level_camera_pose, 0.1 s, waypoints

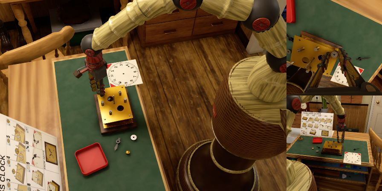R -166 1111 794, 0 100 -1, -62 1 79, 32. Base. Camera 1220, 2 82 57, 100 -3 0
R458778449500600499438501579032 B500500500

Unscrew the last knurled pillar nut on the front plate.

R458778449500600500447500585016 B500499500
